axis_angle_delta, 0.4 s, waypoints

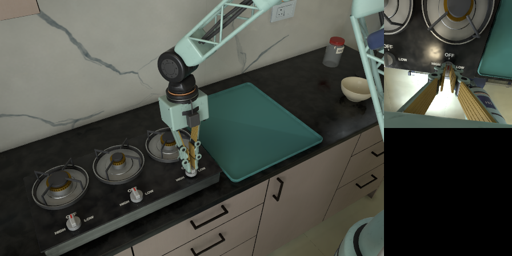R 524 368 981, -15 0 -99, 0 -100 0, 11. Camera -103 714 1737, 66 -37 -65, -50 -87 -1

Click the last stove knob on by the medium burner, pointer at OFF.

position: 0.0 0.0 -2.3; rotation: 0.24 -0.97 -0.08 0.1; gripper: 0.0
